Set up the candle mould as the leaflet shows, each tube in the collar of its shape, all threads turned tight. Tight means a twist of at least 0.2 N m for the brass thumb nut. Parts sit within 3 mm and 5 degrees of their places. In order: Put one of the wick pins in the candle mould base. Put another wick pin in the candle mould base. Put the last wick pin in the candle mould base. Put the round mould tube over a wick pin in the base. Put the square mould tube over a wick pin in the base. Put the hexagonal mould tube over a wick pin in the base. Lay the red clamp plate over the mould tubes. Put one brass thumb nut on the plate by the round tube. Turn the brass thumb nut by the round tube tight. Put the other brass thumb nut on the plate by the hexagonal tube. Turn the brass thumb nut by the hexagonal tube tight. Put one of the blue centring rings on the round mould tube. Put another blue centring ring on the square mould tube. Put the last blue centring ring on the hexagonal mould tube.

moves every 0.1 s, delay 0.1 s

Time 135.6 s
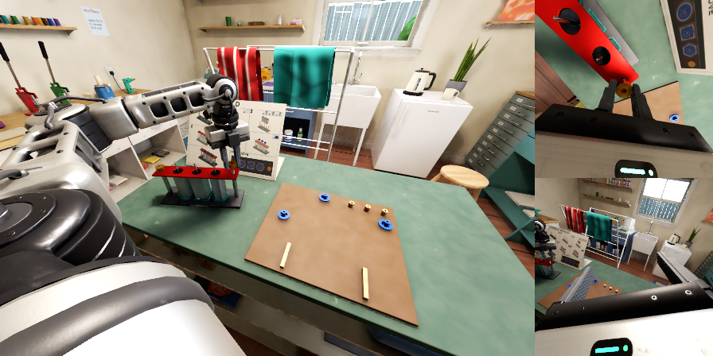C538 R584501270501507600591460502110e607554178 L470580368500600500585500552026e411533327 E541538

L500508500
L500507500
L500506500
L500504500
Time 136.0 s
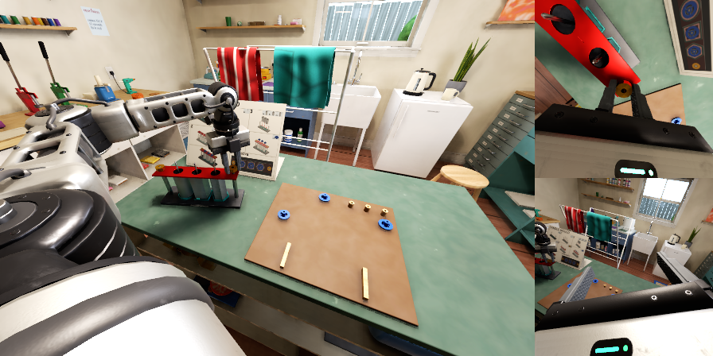C538 R584501270501507600592460502110e607554178 L470583368500600500585500552026e411534327 E541538

hold
hold
L501500500500523500500
L501500500500545500500
L501500500500552500500
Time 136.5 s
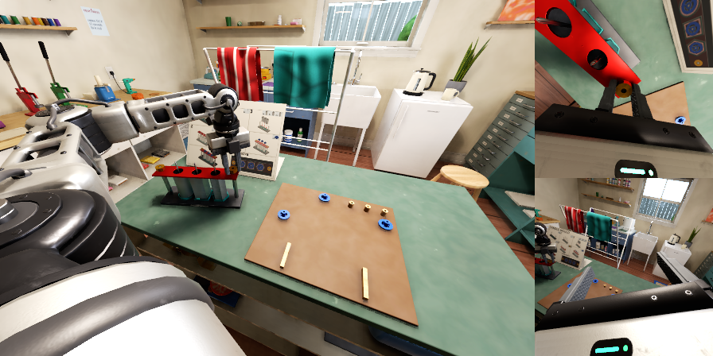C538 R584501270501507600591460502110e607554178 L470584368500600500592500539026e411534327 E541538

L501500500500553500500
L501500500500553500500
L501500500500553500500
L501500500500553500500
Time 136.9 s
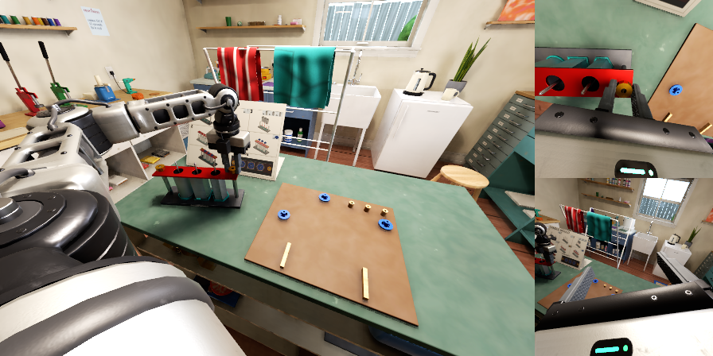C538 R584501270501507600592460502110e607554178 L470584368500600500596500471026e411534327 E541538

L501500500500553500500
L501500500500554500500
L501500500500554500500
L501500500500553500500
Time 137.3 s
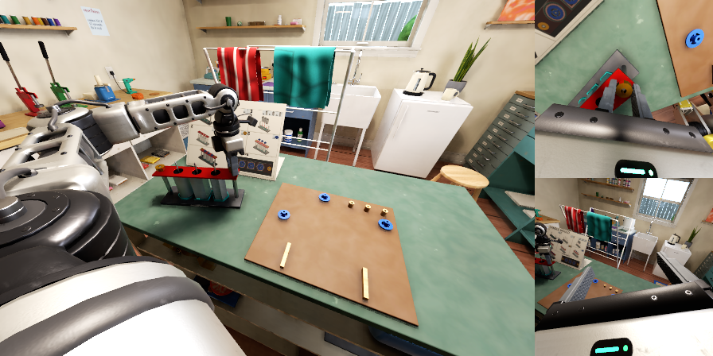C538 R584501270501507600591460502110e607554178 L470584368500600500535500406026e411534327 E541538

Re500499500 L501500499500553500500e501497501
L501500499500553500500
L501500499500553500500
L501500499500553501500
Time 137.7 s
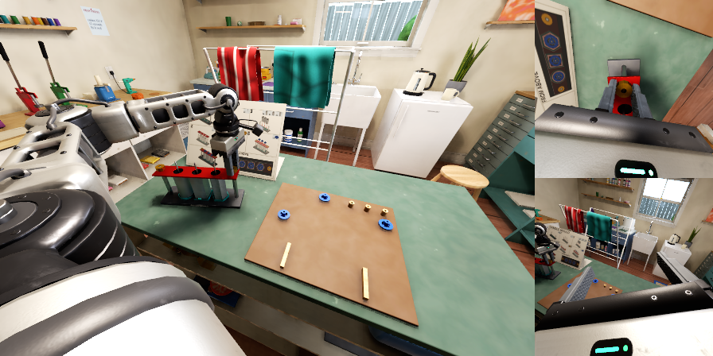C538 R584501270501507600591460502110e607554177 L470584368500600500456500410026e411534327 E541538

L501500499500553501500
L501500499500553500500
L501500499499554500500
L500500499499554500500
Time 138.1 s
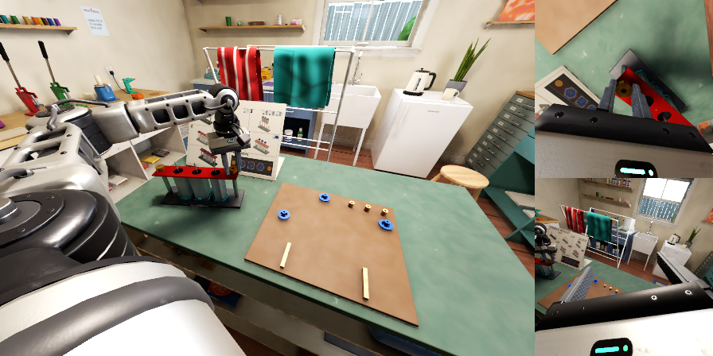C538 R584501270501507600591460502110e607554177 L470584368500600501405500470026e411534327 E541538

L500500499499553500500
L500500499500553500500
L500500499500549500500
L500500499500530501500
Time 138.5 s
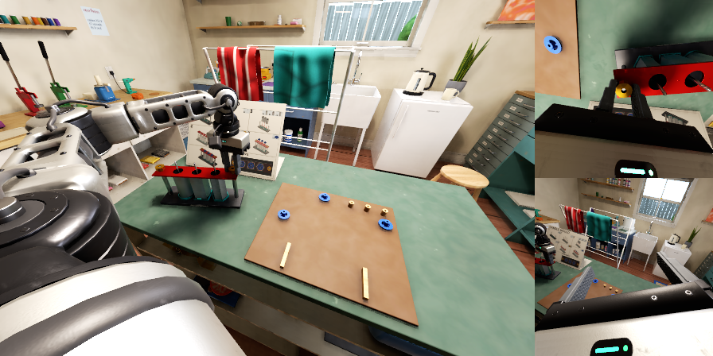C538 R584501270501507600592460502110e607554177 L470584368500600500413500549026e410534327 E541538

L500500499500511501500
hold
hold
hold
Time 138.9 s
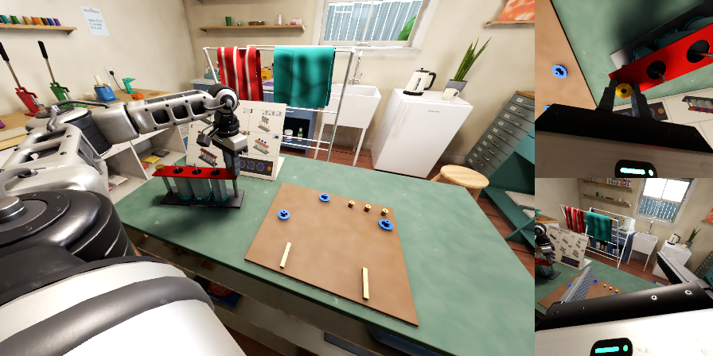C538 R584501270501507600592460502110e607554177 L470584368500600500430500571026e410534327 E541538

L500500499500499500512
hold
L500500500
hold
L500500500500496501500
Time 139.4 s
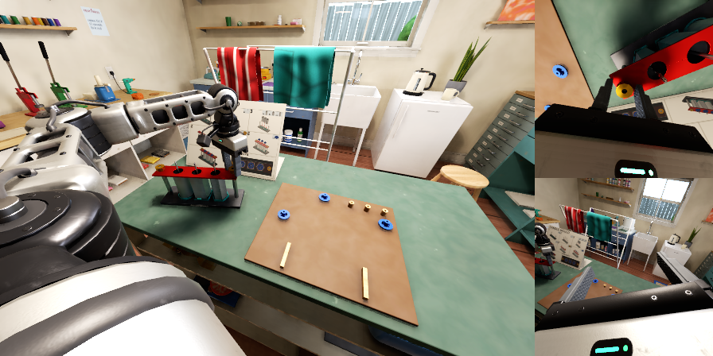C538 R584501270501507600592460502110e607554178 L470584367500600500429500571038e410534327 E541538

L500500500500477500500
L500500500500457500500
L500500500500448500500
L500500501500447500500
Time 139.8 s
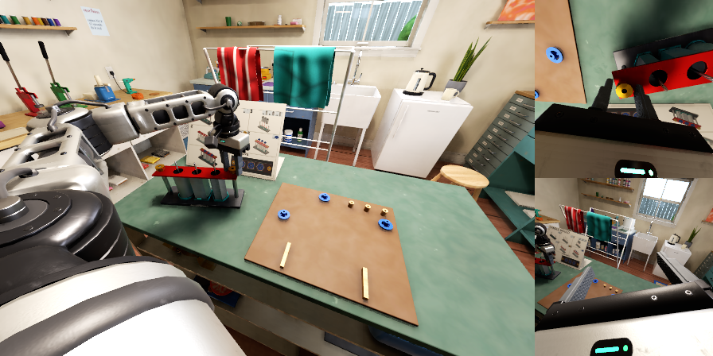C538 R584501270501507600592460502110e607554178 L470584367500600500410499543038e411534327 E541538

L500500501500447500500
L500500500500446500500
L500500500500446500500
L500500500501446500500
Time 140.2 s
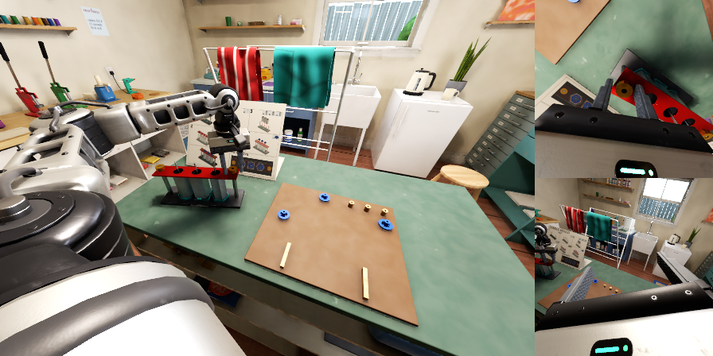C538 R584501270501507600592460502110e607554178 L470584368499600500407499463038e411535328 E541538

L500499500501446500500
L500499500500446500500
L500500500500447499500
L500500500501447500500
